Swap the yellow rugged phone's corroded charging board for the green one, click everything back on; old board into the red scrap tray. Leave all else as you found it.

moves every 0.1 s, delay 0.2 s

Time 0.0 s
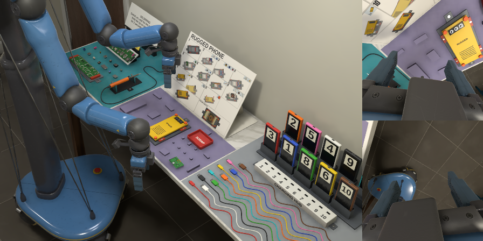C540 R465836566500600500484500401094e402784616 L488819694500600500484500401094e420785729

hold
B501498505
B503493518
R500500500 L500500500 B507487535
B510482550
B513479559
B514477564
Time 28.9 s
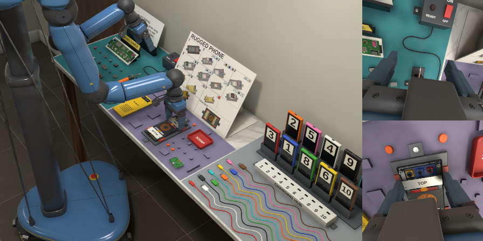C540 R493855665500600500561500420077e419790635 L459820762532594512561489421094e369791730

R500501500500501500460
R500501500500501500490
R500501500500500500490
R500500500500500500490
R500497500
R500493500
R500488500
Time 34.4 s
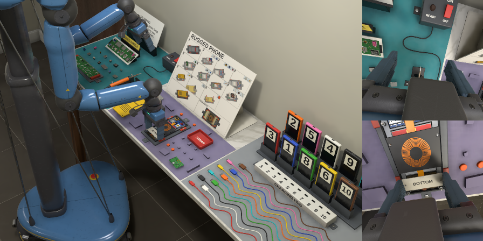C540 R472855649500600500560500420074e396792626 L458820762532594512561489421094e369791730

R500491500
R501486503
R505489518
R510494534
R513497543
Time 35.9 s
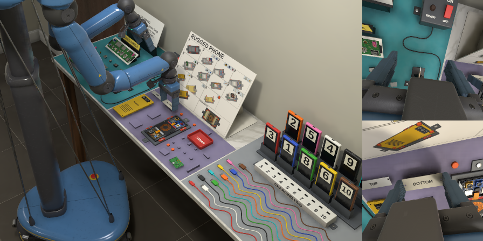C540 R487855696500600500560500420074e424787646 L459820763532594512561489421094e369791730

hold
hold
R500500500
R500500500500500500510
R500500500500500500503
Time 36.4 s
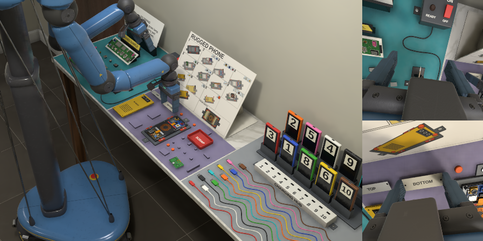C540 R487857696500600500560500420074e425787647 L459820762532594512561489421094e369791730

R500498500
R500490498
R499482494
R498483478
R496488461
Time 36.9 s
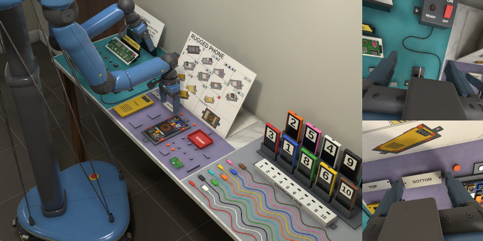C540 R487854695500600500560500420081e424787646 L459820762532594512561489421094e369791730

R495494452
R495499449
R495501450
R496501454
R497505463
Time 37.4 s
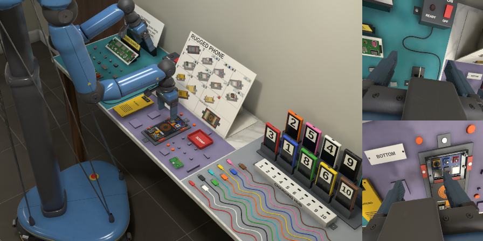C540 R485850672500600501560501420077e415791636 L459820762532594512561489421094e369791730

R498510475
R499512487
R500510496
R500506500
hold
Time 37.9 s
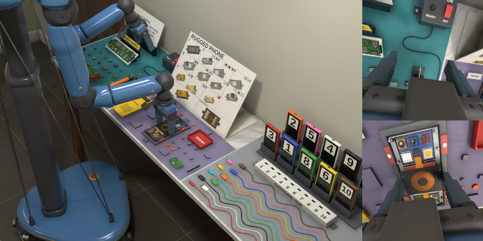C540 R483854658500600500560500420077e408792631 L459820762532594512561489421094e369791730

hold
R500501501500500500460
R500501501500500500460
R500501501500500500460
hold
R500502500500500500460
R500502500500500500490
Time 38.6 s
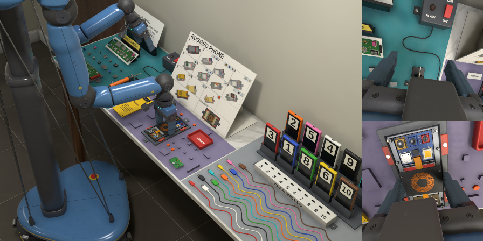C540 R483855658500600500560500420075e408792631 L458820762532594512561489421094e369791730

R500500500500500500490
R500497500500500500490
R500493500
R500488500
R492485503
R476486508
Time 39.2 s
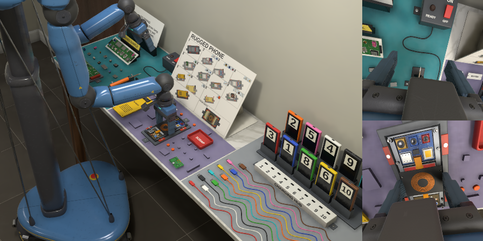C540 R483855658500600500560500420074e408792630 L459820763532594512561489421094e369791730

R462494512
R457498514
R455501514
R455502514
R462506512
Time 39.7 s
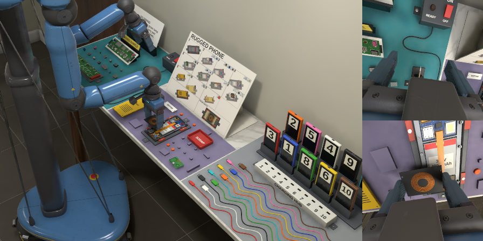C540 R469850663501600500560499420074e397792626 L458820762532594512561489421094e369791730

R473513509
R484517506
R493515502
R499510500
hold
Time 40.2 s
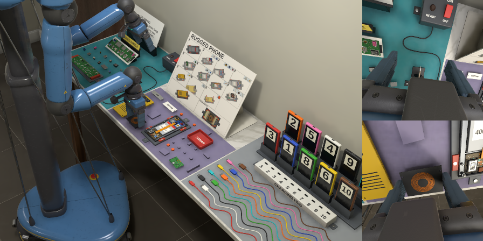C540 R451855669500600500560500420074e389791618 L458820762532594512561489421094e369791730

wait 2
R500500500500500500510
R500500500500500500503
R500499500
R500497501
R500493500
R500491500
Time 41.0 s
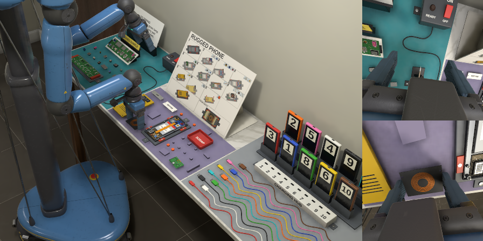C540 R451857669500600500560500420074e389791618 L459820762532594512561489421094e369791730

R499493500
R500496500
R500499500
R500500500
hold
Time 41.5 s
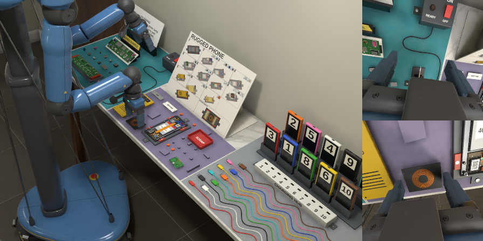C540 R451854669500600500560500420077e389791618 L459820762532594512561489421094e369791730

R504496497500500499460
R510489493501500498460
R521487487503500497460
R534492480504500496500
R541497476504500495500
R541499476503500494460
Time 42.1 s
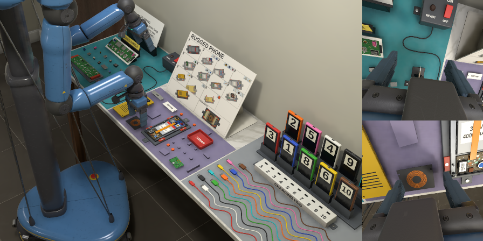C540 R456850665503600503561500420077e388791619 L459820762532594512561489421094e369791730

R535503479503500495466
R525508485502500496500
R515511491501501497500
R506511496
R501508499
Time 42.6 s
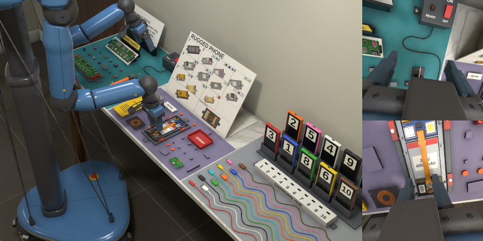C540 R475851654511599509561501421037e392792625 L459820762532594512561489421094e369791730

hold
hold
hold
hold
R500500501500499500483
hold
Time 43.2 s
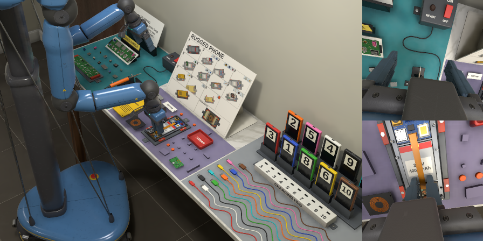C540 R477855653512599510560500420017e392792626 L459820762532594512561489421094e369791730

R500500500500500500500
hold
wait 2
R500499500
R500496500
R500492500
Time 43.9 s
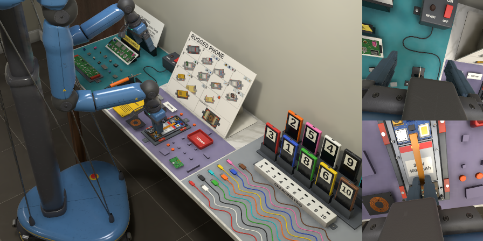C540 R477855653512599510560500420010e392792626 L459820762532594512561489421094e369791730

R499488500
R496488507
R490491520
R485497529
R483502533
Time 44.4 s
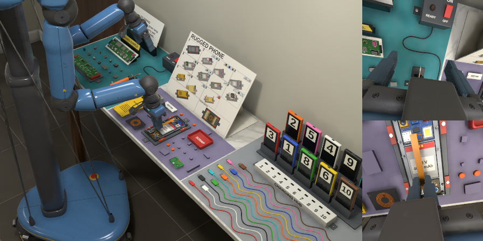C540 R475850655513599509560500420010e392792625 L459820762532594512561489421094e369791730

R485509528
R490517517
R495519508
R498514503
R500508500
